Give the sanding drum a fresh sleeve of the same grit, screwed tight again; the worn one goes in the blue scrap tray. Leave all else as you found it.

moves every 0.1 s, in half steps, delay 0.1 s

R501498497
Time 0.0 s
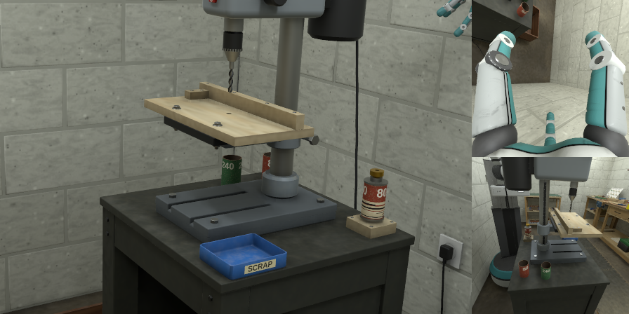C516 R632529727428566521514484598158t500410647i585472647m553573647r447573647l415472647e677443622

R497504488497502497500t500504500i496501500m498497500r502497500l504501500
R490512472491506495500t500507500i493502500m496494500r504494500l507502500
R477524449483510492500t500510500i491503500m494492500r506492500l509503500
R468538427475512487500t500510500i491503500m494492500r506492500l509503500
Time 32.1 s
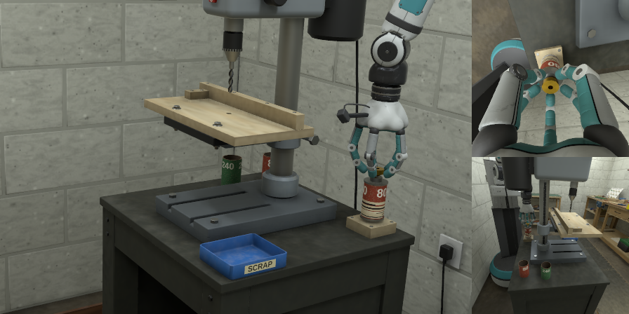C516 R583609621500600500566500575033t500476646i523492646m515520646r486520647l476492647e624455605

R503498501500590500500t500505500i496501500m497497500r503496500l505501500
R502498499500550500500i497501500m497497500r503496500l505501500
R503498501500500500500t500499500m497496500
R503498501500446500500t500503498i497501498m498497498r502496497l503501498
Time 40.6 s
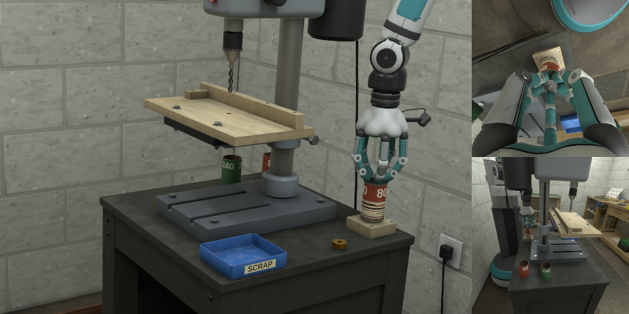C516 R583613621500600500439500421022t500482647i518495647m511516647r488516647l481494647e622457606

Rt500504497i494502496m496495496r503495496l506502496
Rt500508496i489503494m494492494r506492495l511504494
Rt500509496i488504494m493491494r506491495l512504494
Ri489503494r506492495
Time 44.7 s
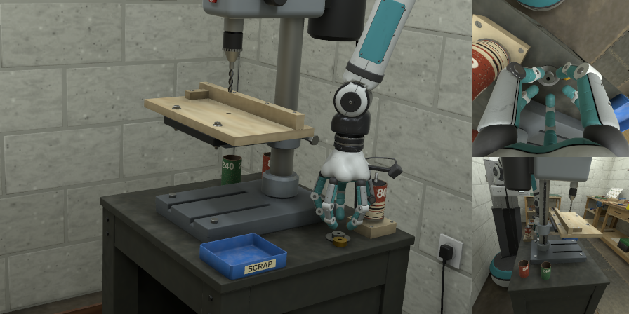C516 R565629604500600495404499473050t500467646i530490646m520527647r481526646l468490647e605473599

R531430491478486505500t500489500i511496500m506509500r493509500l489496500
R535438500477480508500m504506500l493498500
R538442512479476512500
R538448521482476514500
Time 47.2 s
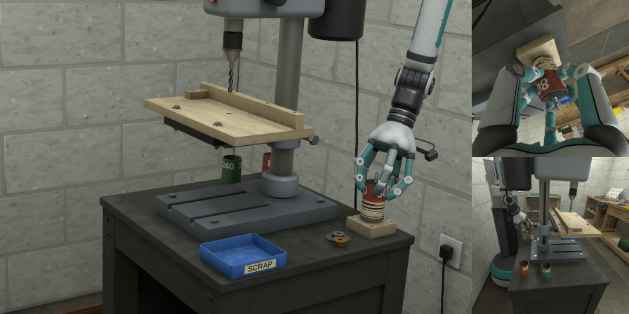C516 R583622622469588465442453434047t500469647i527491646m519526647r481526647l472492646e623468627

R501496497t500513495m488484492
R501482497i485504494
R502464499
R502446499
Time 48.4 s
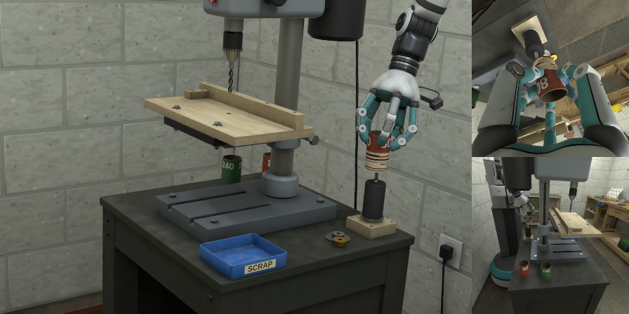C516 R580594616476592469436461434047t500469647i527490646m519525647r481525647l473491647e638447608

R462520434515510480500
R464526433515512485500
R465526435514514487500
R461526436514516492500
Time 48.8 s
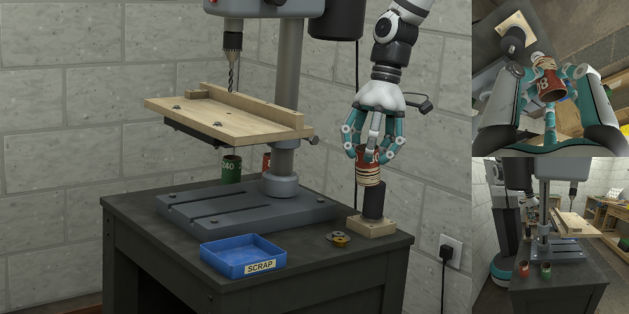C516 R572599602486597482426478436047t500469647i527490646m519525647r481525647l473491647e629450598

R459524437513516494500
R454522441513520499500l517504493
R450522446510522502500
R447520449507524506500
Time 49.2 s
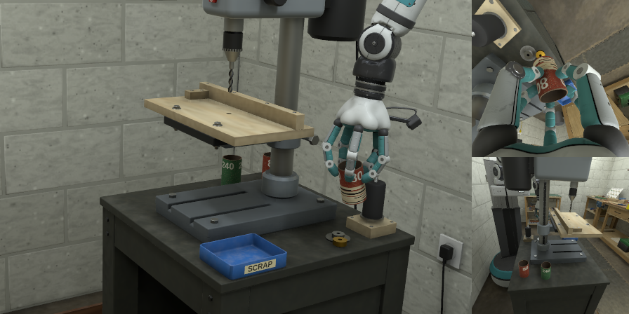C516 R562605589487599493418485445047t500469647i527490646m519525647r481525647l473491647e621455589

R444518453506526508500
R440518454503528512500
R437518456501528513500
R433518457499528512500
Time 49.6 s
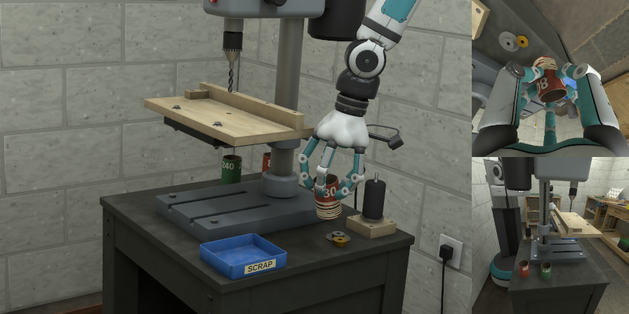C516 R548609580479598499410481461047t500469647i527490646m519525647r481525647l473491647e614461582

R432516460499530512500
R431516463498530514500
R428516462496530515500
R429516463494530516500
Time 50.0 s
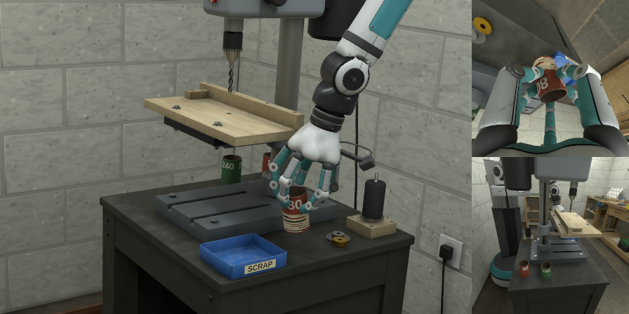C516 R532614571471596503406472481047t500469647i527490646m519525647r481525647l473491647e607469576

R429516468492530517500
R433520473489532516500
R440522478489532514500
R456518484491524510500
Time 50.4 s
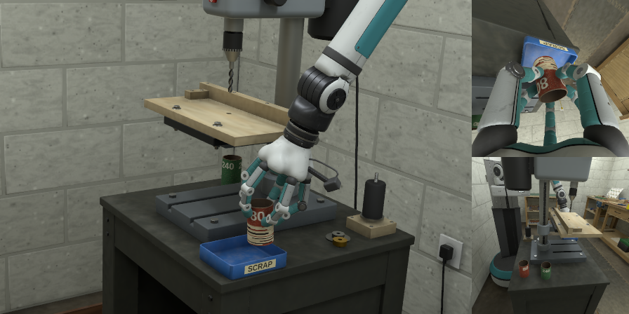C516 R517618565462592505408462505047t500469647i527490646m519525647r481525647l473491647e601478572

R474512490494516507500
R489504496
Rt500515493i484504492m488486493r512487493l517504492
hold
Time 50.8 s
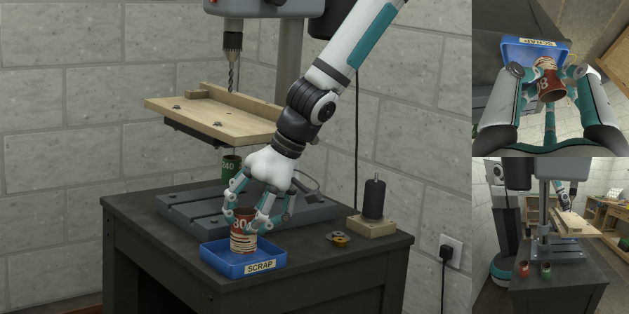C516 R513620564460591505409460512047t500469647i527490646m519525647r481525647l473491647e600482571

hold
R503510501501500502500
R505522502502500504500
R507530501502500504500
R504528500t500511496i488503495m490489495r509490495l513503495
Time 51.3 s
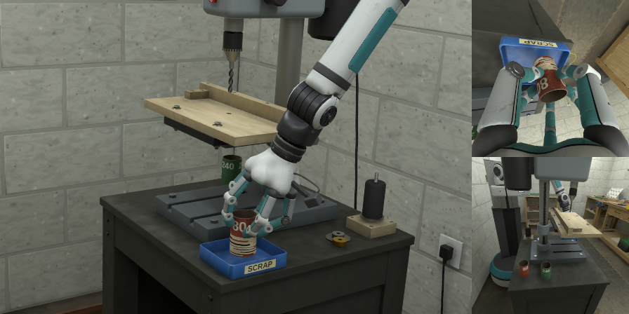C516 R513624564459591506410458512047t500469646i527490646m519525647r481526647l473491647e598484570

R503524501t500504499i496501499m497496499r503497499l505501499
R504518500t500499500i501500500m501500500r500501500l499500500
R503508501
Rt500500499m500500499r500500499
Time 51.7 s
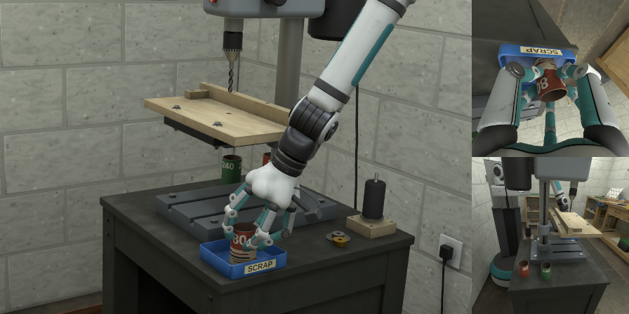C516 R514629564458591506410458512050t500467647i529490647m520526648r480527647l471491647e597488570

Rt500500499i500500499m500501499r500500499l500500499
Rt500497500i502499500m501502500r498502500l498499500
Rt500493500i508498500m503506500r496505500l492497500
Rt500491500i511497500m505508500r494508500l488496500
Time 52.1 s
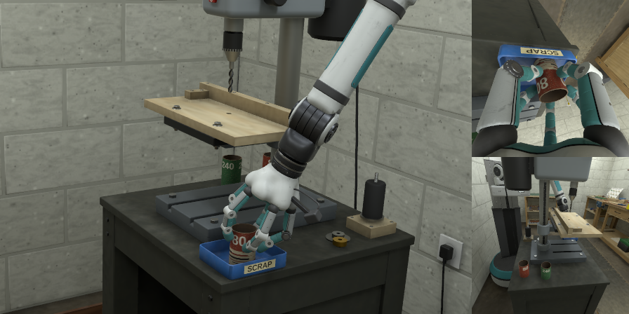C516 R513629564458591506410458512053t500465647i530490646m521528647r479528647l470490647e597488570

Rr496506500l491497499
Rt500497500m502503499r498503500
R504496500l499500500
R504480500
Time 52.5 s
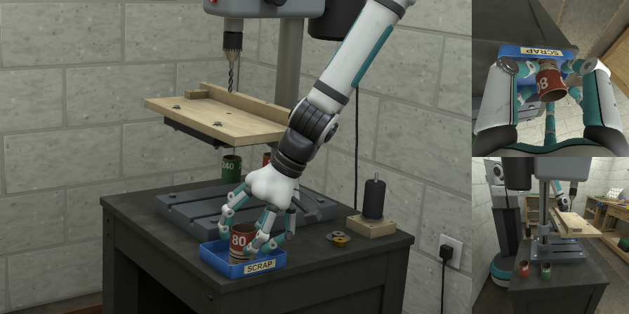C516 R513629564458591506410458512069t500458647i540487646m525534647r475534647l460487646e597487570

R505464502
R518452505502498499500
R536452512504496494500t500498500i502500500m501502500r499502500l498499500
R562460527506490489500
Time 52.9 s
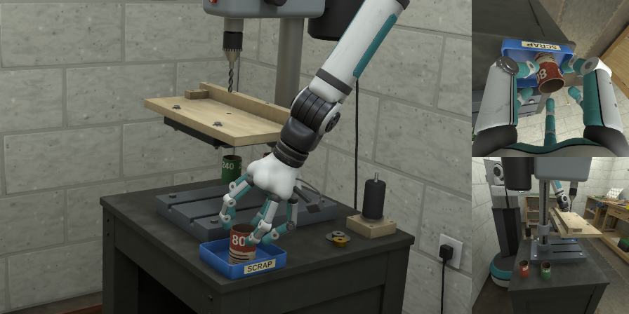C516 R516621565459591507410458511069t500458647i541487646m525534646r475534647l460487647e601480571

R586472541509488485500t500498500
R596482549510486483500m501501500
R597486551509486481500l499500500
R596488554509488481500
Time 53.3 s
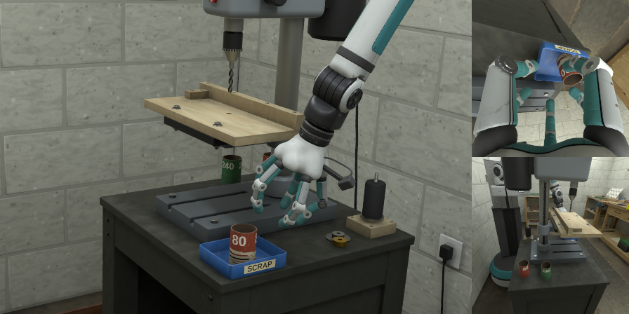C516 R533616574468594509405468500073t500455647i542487646m526536646r474536647l458486647e607469576

R597488556507490482500
R596486558507490482500
R590484561505492482500
R582478567503496483500
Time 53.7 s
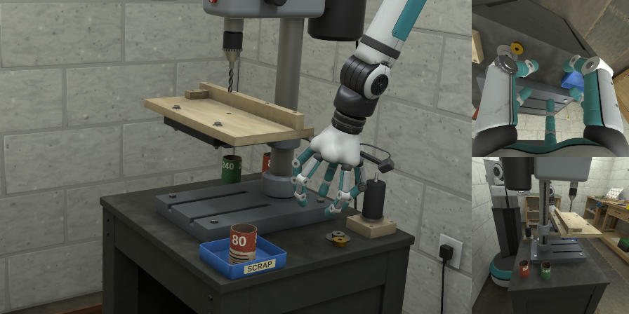C516 R554614586480597512402481491073t500455647i542487646m526536646r474536647l457486647e614461582

R575472576504500485500
R565468583503502488500
R558464588501504488500
R555466589500508489500
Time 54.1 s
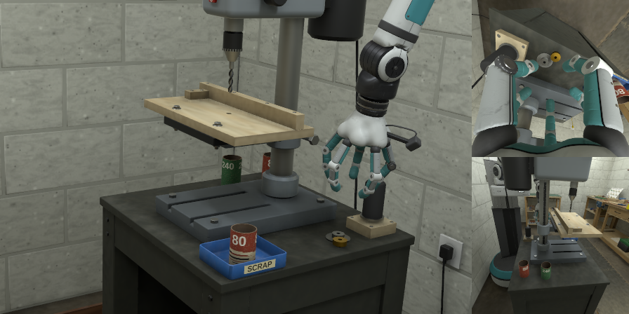C516 R569608602490599513401491491073t500455647i542487646m526536646r474536647l457486647e622454591

R557470590500510489500
R557478590498512490500
R558484592497514493500
R557492595495516493500
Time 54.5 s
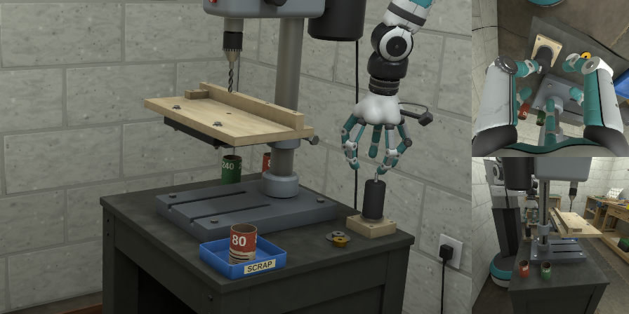C516 R581603621498599512400498498073t500455647i542487646m526536646r474536647l457486647e629450601

R554498598493516494500
R553504599494514496500
R552508597494514496500
R546508600495512498500
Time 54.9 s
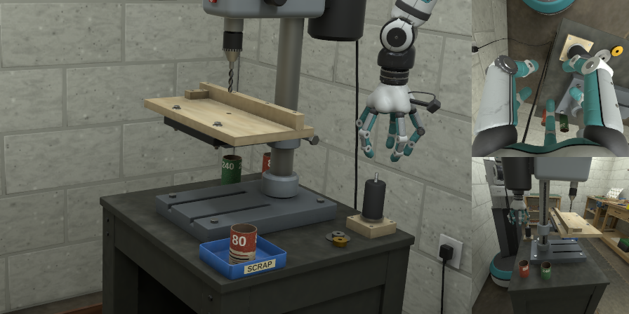C516 R592603642502600506400502509073t500455647i542487646m526536646r474536647l457486647e633452613

R541510602495510498500
R531510604496506500500
R523512606496504502500
R507512606498500505500
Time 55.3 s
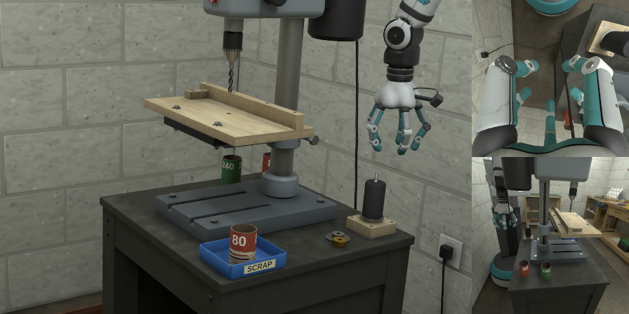C516 R600605664503600501401503515073t500455647i542487646m526536646r474536647l457486647e636457627

R490512605497498508500
R460512592497494512500
R435514575497490517500
R415512555495482519500
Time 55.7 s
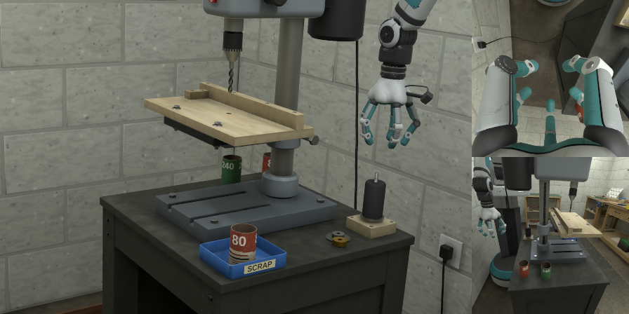C516 R594608685496600498401496513073t500455647i542487646m526536646r474536647l457486647e635467638

R405512542494476522500
R397510530495472524500
R396510522495472524500
R397508515494474527500
